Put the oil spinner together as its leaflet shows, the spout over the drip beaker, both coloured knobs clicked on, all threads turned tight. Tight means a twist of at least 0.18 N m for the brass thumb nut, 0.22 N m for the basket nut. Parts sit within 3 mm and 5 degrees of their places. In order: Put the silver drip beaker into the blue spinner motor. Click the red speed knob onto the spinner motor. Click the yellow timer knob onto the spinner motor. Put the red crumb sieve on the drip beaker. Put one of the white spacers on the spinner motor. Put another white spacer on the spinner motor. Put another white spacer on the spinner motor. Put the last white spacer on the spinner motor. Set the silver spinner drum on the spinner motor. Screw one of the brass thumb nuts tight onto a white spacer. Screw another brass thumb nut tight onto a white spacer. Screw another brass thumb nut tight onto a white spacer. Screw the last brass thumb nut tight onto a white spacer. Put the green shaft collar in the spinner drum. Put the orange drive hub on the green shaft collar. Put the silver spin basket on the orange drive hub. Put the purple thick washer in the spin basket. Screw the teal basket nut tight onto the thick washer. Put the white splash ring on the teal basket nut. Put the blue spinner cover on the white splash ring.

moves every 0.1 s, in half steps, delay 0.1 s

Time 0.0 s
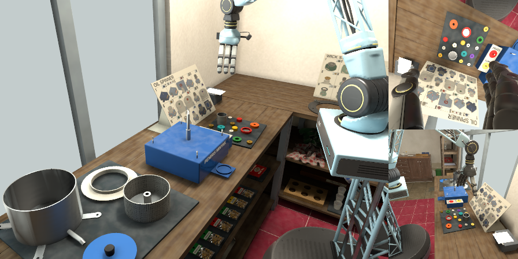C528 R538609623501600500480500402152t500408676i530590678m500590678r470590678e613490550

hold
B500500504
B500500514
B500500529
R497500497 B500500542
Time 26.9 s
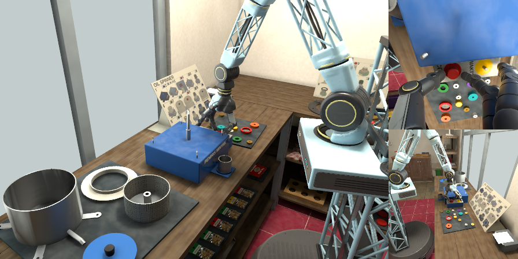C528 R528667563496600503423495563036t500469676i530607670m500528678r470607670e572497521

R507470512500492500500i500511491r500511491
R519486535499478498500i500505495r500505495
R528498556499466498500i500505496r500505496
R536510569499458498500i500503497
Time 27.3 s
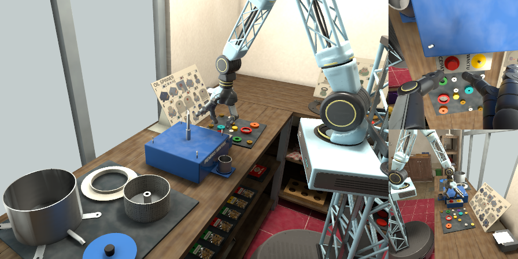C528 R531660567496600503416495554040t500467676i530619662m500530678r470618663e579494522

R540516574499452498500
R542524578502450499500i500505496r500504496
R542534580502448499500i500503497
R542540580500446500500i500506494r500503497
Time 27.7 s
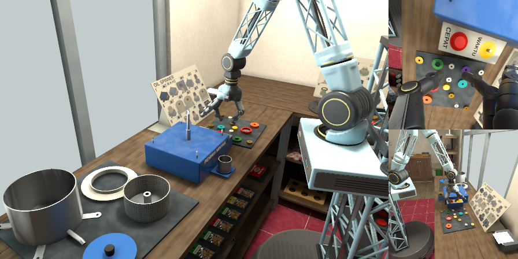C528 R538663581497600501403496526040t500467676i530619662m500530678r470622659e583497533

R543546582500444500500r500503497
R543548582500442500500i500503497
R536542569500450500500
R529530553502464499500i500506495r500503497
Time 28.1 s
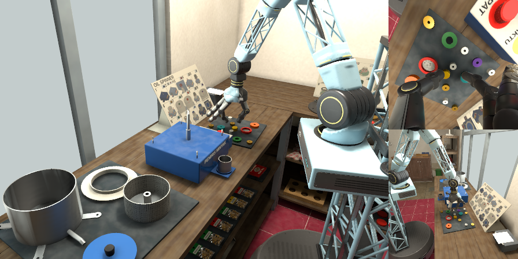C528 R547673598497600499401497484040t500467676i530619662m500530678r470621660e589505552

R516516528503482501500
hold
R500500500500500500500r500503497
hold
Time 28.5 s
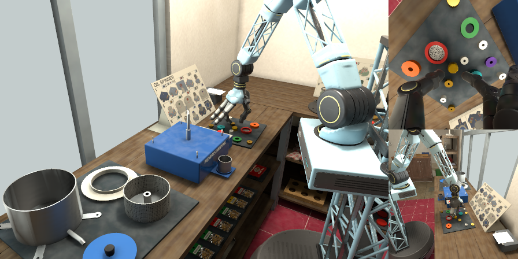C528 R551677605496600499406496468040t500467676i530623658m500530678r470620662e592509559

Rr500503497
R502502499t500501500m500499500r500506495
R500518500t500502500m500498500
R500536500t500505499i500498502m500493499r500504497
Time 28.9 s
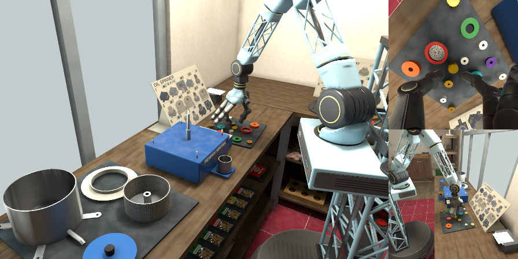C528 R551677605497600499405496468039t500468676i530624657m500530678r470620661e592509559

R498540501t500501500i500500499m500501500r500503497
R499534498t500504499i500499501m500496499r500500499
R499520498t500500501i500502498m500501501r500502498
R500510500t500504501i500503497m500497501
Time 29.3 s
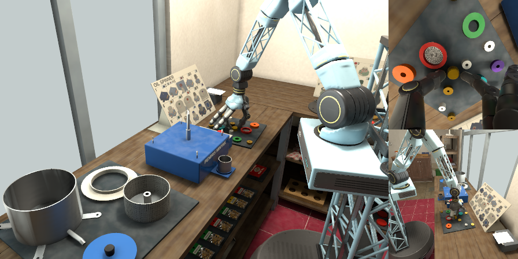C528 R550685605497600498405496468033t500471675i530622660m500527677r470623658e589514564

Rt500504501m500497501
Rt500505500m500495500
R500502500t500506500m500495500
Rt500503499m500497499
Rt500506498i500502498m500492497r500497503
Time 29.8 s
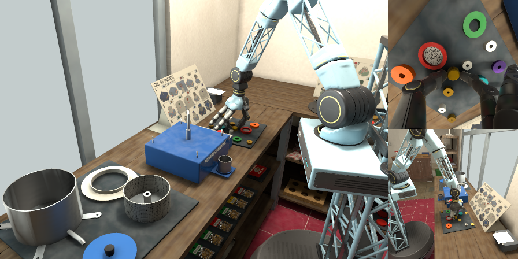C528 R550686605497600499405496468027t500474677i530621660m500524679r470625657e589514564

Rt500509497i500498502m500486495r500493506
R499498498t500510496i500494505m500485494r500493506
R497478497500504500500i500492506m500485495r500492506
R493456494500512500500t500510497i500492506r500492506
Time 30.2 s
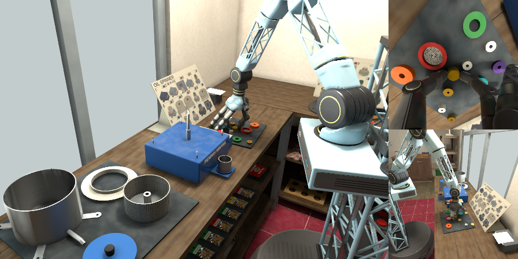C528 R550684605497600499405497469024t500475676i530616665m500523678r470618663e589513563

R473438477500528500500i500494504r500492506
R450432458500544500500i500494504r500492505
R431440445500552500500i500495503r500492505
R425452441500552500500i500494503r500492505
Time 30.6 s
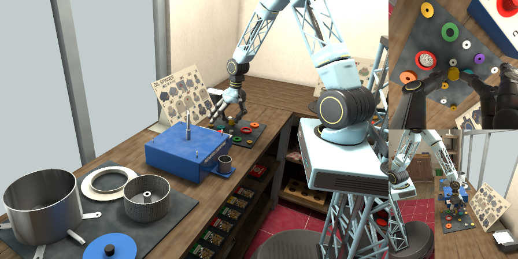C528 R543672599496600500400496492025t500475676i530609670m500523678r470609669e587507554

R422462439499550498500i500495503r500492505
R422466438499550498500i500495503r500493504
R421466438500550500500i500494503r500496502
R421466438498550501500i500497502r500498501
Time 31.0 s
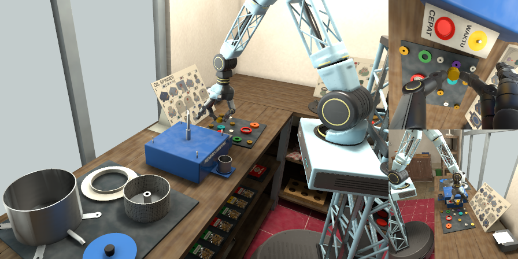C528 R525663585497600502406497534024t500475676i530601674m500523678r470599675e574501534

R425464441498548501500i500498501r500498501
R437470449500540500500i500498501
R454478463501530502500i500499500
R474488480498516501500
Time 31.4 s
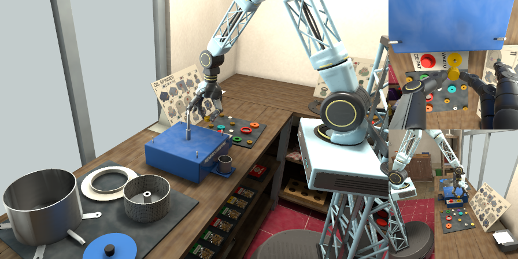C528 R512657575498600502419497559024t500475676i530598675m500523678r470598675e569499524

R491496493498506501500i500499500r500499500
hold
R500500500i500497501r500499500
Ri500497501r500498501
hold
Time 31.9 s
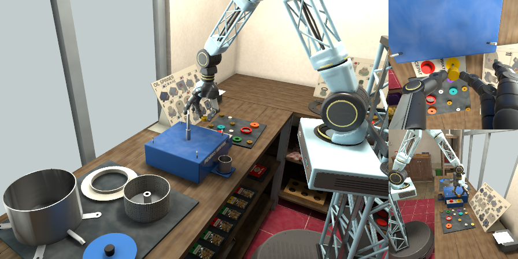C528 R510656573497600502422497563024t500475676i530595676m500523678r470596676e568499521

hold
R501518502
R501536502
R501544502
R500540500502502499500
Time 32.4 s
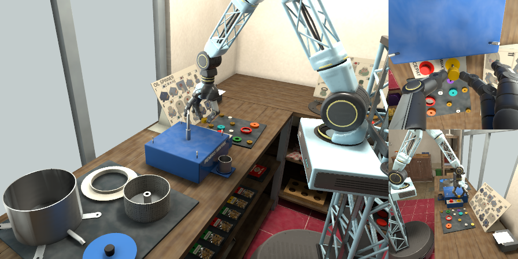C528 R510661573497600502422497563024t500475676i530594676m500523678r470595677e565502524

R501530497
R499520498500500500500
R501512502
R501512502
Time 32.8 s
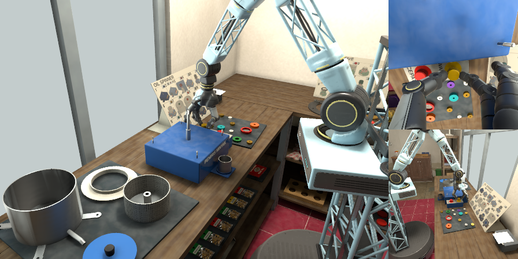C528 R510667573498600502423497563024t500475676i530594676m500523678r470595677e562504525

hold
hold
R500500500
R500500500
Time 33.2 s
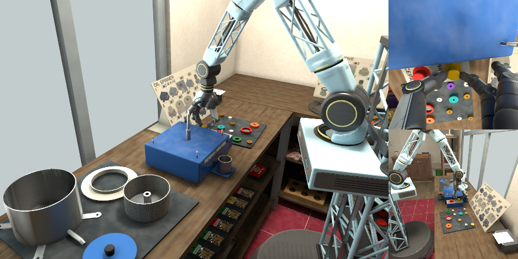C528 R510668573498600502423497563024t500475676i530594676m500523678r470595677e561505526

Rt500512496i500501500m500482494r500501499
R500506500t500517493i500502499m500474489
R500512500t500518493i500501500m500473489
R500516500
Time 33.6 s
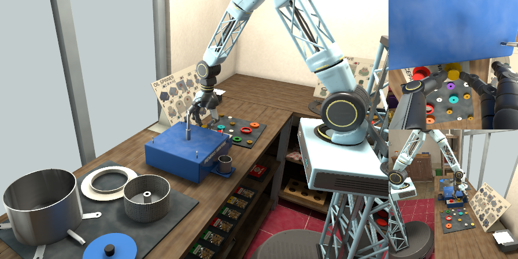C528 R510669573498600502423497563024t500476676i530595676m500523678r470595676e561505527

R500514500i500499500m500473489r500499500
R500518500
R500522500
hold
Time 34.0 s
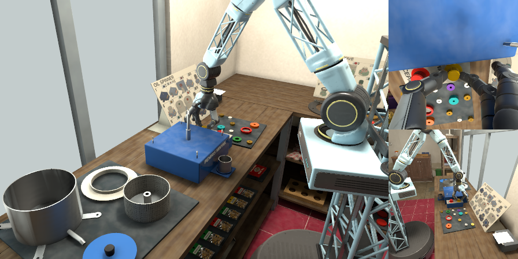C528 R510671573497600502423496563023t500476675i530595676m500523677r470594676e560506528

hold
R500512500
R500506500
R500500500
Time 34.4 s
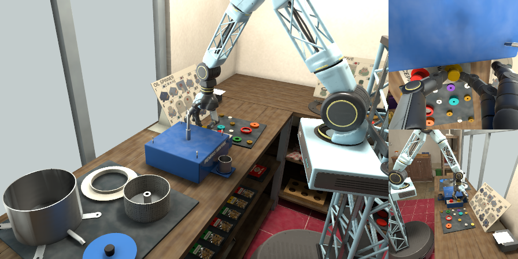C528 R510671573498600502423497563023t500476675i530595676m500523677r470594676e560506528

R500496500
R500496500
Rt500513496i500499501m500480493r500499501
Rt500514495m500478492r500500501
Rt500516494m500476490
Rt500513496m500480493
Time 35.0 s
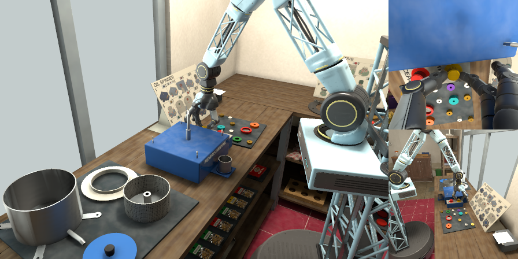C528 R510670573498600502423497563024t500476675i530594677m500523677r470595676e560506527

Rt500504499i500501500m500493498
Rt500499500m500501500
Rr500500499
R500500500t500499500m500501500
hold
Rt500497500m500502500
Rt500495499m500504499
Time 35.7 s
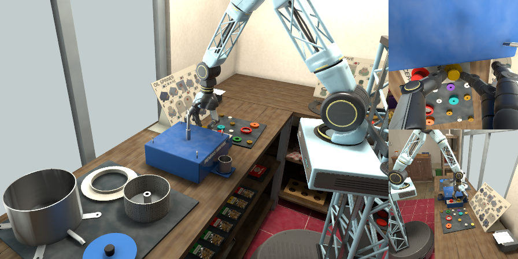C528 R510670573498600502423497563028t500474676i530595677m500525678r470594676e560506527

hold
Rt500497500i500512493m500502500r500512494
Ri500520488m500501501r500520489
Ri500520487m500501501
